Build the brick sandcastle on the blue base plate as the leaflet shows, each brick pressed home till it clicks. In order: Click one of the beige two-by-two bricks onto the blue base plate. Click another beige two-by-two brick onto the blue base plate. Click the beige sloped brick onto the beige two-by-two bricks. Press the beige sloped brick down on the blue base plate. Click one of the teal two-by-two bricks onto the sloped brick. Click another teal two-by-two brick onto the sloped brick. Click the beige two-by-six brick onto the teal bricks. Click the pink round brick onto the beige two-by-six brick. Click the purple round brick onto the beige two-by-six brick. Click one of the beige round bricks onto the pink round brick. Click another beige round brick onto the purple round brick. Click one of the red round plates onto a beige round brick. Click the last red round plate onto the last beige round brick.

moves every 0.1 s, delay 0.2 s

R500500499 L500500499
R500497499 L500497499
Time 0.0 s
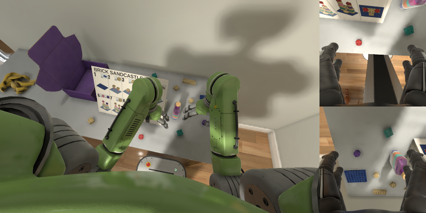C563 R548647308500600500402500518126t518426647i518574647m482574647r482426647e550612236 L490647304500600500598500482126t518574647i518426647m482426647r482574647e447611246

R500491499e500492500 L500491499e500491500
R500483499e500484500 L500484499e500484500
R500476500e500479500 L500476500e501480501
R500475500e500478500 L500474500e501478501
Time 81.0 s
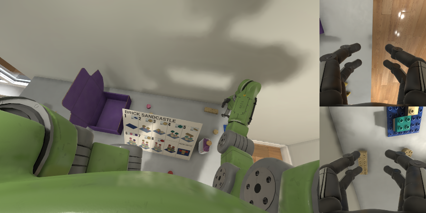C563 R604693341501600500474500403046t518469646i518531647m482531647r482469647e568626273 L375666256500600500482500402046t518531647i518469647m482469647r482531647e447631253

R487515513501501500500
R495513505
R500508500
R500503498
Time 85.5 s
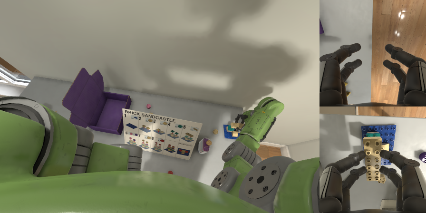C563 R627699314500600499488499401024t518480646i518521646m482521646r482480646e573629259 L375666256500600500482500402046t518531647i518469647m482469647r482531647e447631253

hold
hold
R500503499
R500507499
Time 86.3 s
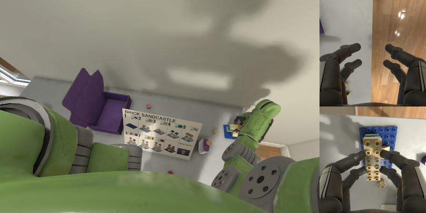C563 R627703313501600499489499401024t518480646i518521646m482521646r482480646e574630260 L375666256500600500482500402046t518531647i518469647m482469647r482531647e447631253

R499508498
R498511498
R498516497
R498519497
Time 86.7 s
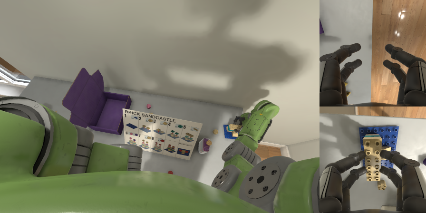C563 R628705314501600499489500401024t518480645i518521646m482521646r482480646e575630260 L376667256500600500482500402046t518531647i518469647m482469647r482531647e448631254

R498517497
hold
hold
R499508498500500501500t500516494i500476490m500475490r500525490
R500500499500500500500t500500501i500499500m500499500r500501500
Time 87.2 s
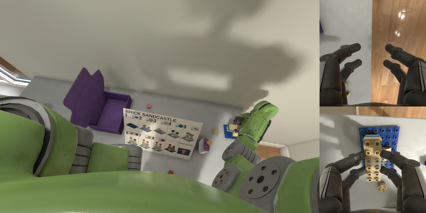C563 R629706315502600500489500401024t518480645i518521646m482521646r482480645e575631261 L376667257500600500482500402046t518531647i518469647m482469647r482531647e448631254

R500499500t500499500i500501500m500501500r500500501
Rt500499500i500501500m500501500r500499500
Rt500499499i500501500m500501500r500499500
Rt500498500i500501500m500501500r500498500
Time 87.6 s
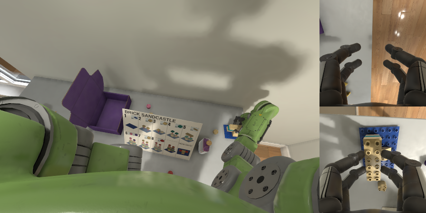C563 R627705314502600500489500401029t518478646i518523646m482523646r482478646e573631259 L375666256500600500482500402046t518531647i518469647m482469647r482531647e447631253

Rt500492500i500507500m500507500r500492500
Rt500491501i500507500m500507500r500491500
Rt500494501r500493500
Rr500497500
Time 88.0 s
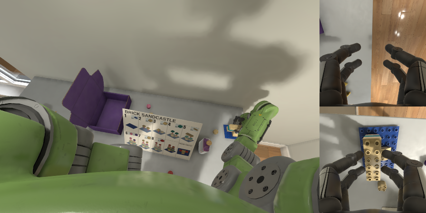C563 R627705314502600500489500401041t518471646i518528646m482528646r482472646e573631259 L375666256500600500482500402046t518531647i518469647m482469647r482531647e447631253

hold
hold
R500490499
R499481500500501500500
R494473504501508501500
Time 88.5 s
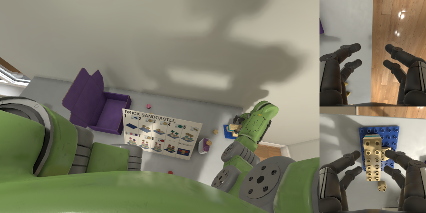C563 R627705314502600500489500401045t518469647i518531646m482531646r482469646e573631259 L375666256500600500482500402046t518531647i518469647m482469647r482531647e447631253

R487472509501516502500
R483473513501525503500
R480478515501532505500
R482482515502535505500
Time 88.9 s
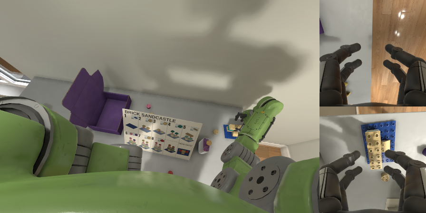C563 R624694317500600501473501404045t518469647i518531646m482531646r482469646e571629259 L375666256500600500482500402046t518531647i518469647m482469647r482531647e447631253

R484486514503535505500
R485488512503535504500
R484488512504535504500
R482487514505535503500
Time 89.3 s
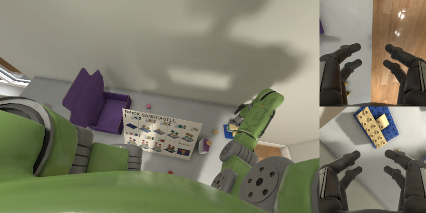C563 R616687323495600506429501430045t518469647i518531646m482531646r482469646e570629260 L375666256500600500482500402046t518531647i518469647m482469647r482531647e447631253

R481487516505534503500
R480486520505530502500
R480485522505525501500
R484487518503517501500
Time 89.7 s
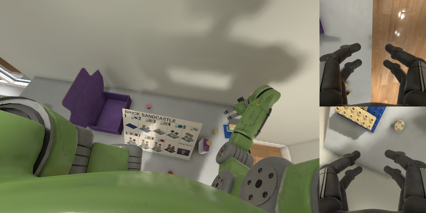C563 R609681330497599515404501473045t518469647i518531646m482531646r482469646e566631259 L375666256500600500482500402046t518531647i518469647m482469647r482531647e447631253

R490491512502509501500
R496496506
R499499501
hold
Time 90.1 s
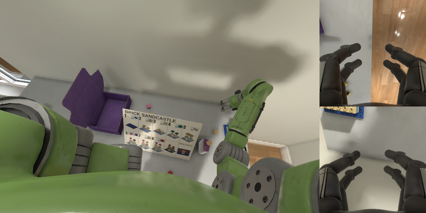C563 R603677338500598519400501495045t518469647i518531646m482531646r482469646e565631261 L375666256500600500482500402046t518531647i518469647m482469647r482531647e447631253

R500499498500500500500
hold
hold
B500503500
B500508500
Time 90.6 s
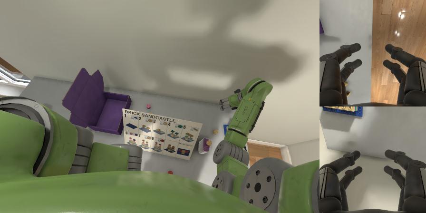C563 R603677338500598519400501495045t518469647i518531646m482531646r482469646e565631261 L375666256500600500482500402046t518531647i518469647m482469647r482531647e447631253

B500514500
B500520500
B500526500
B500532500
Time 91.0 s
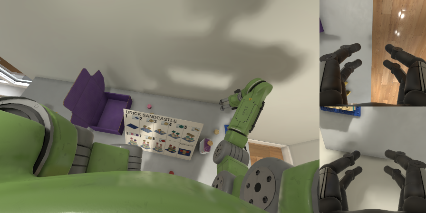C563 R602677338499598519400500495045t518469647i518531646m482531646r482469646e562631261 L375666256499600500482500402046t518531647i518469647m482469647r482531647e444631254

R498499500 B500537499
B500542499
B500546500
B500550500
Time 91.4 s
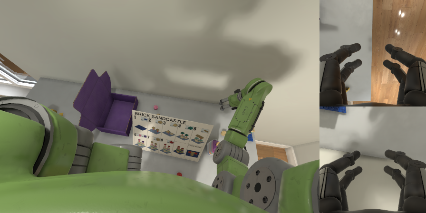C563 R603677338499598519400501495045t518469647i518531646m482531646r482469646e562631261 L375666256500600500482500402046t518531647i518469647m482469647r482531647e444631254

B500554500
B500558499
B501561499
B501563499
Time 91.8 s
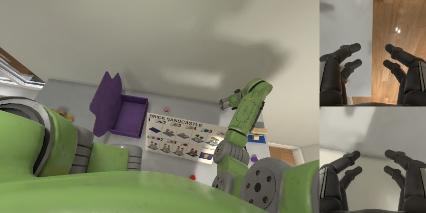C563 R603677338499598519400500495045t518469647i518531646m482531646r482469646e561631262 L375666256500600500482500402046t518531647i518469647m482469647r482531647e443631254

B500565500
B499566500
B500567500
B500567499
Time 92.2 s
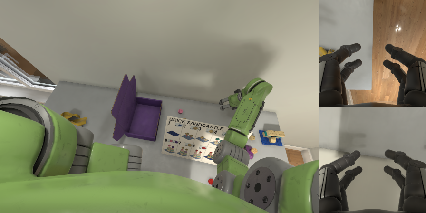C563 R603677338500598519400501495045t518469647i518531646m482531646r482469646e561631261 L375666256500600500482500402046t518531647i518469647m482469647r482531647e443631253

B500567499
B500567499
B501566500
B500564500
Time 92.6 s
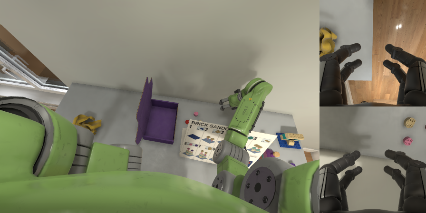C563 R603677338500598519400501495045t518469647i518531646m482531646r482469646e562631262 L375666256500600500482500402046t518531647i518469647m482469647r482531647e444631254

B500562500
B500558499
B500555499
B500552499
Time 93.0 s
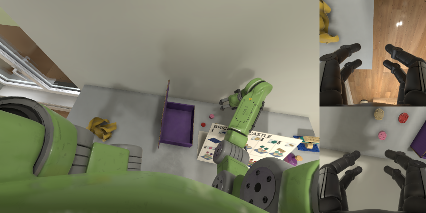C563 R603677338500598519400501495045t518469647i518531646m482531646r482469646e563631261 L376667256500600500482500402046t518531647i518469647m482469647r482531647e445631253

B500548500
B500543500
B500538500
B500533500
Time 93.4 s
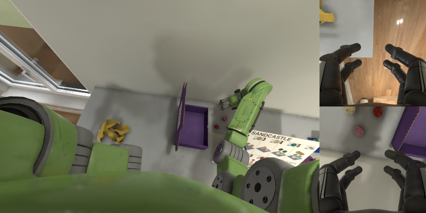C563 R603677338500598519400501495045t518469647i518531646m482531646r482469646e564631261 L376667256500600500482500402046t518531647i518469647m482469647r482531647e446631253

B500528500
B500522499
B500516499
B500510500
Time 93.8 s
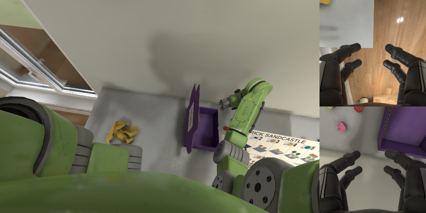C563 R604677338500598519400501495045t518469647i518531646m482531646r482469646e565631261 L376667256500600500482500402046t518531647i518469647m482469647r482531647e447631253

B500505501
hold
hold
hold
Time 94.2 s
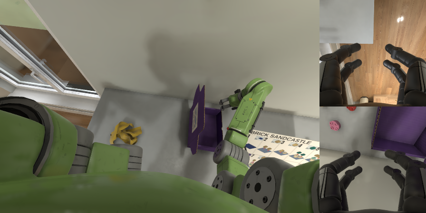C563 R604677338500598519400501495045t518469647i518531646m482531646r482469646e566631261 L376667256500600500482500402046t518531647i518469647m482469647r482531647e448631253

hold
hold
R509503497500506500500
R520508495501513500500
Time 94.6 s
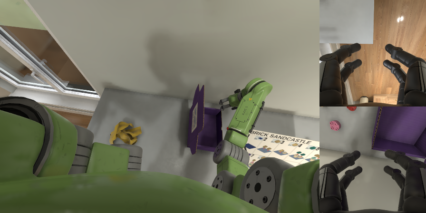C563 R603677338500598519400501495045t518469647i518531646m482531646r482469646e565631261 L375666256500600500482500402046t518531647i518469647m482469647r482531647e447631253

R529511493502524500500
R533512491502533499500
R530511491502538499500
R524508493503539498500
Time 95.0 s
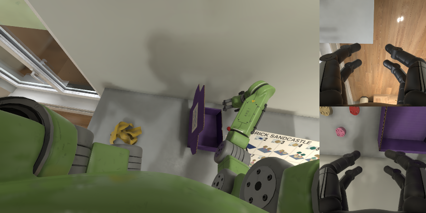C563 R612680336504598520402500521045t518469647i518531646m482531646r482469646e567633260 L375666256500600500482500402046t518531647i518469647m482469647r482531647e447631253

R520506494504539497500
R518507494503539497500
R518508494503539496500
R519509495503539495500
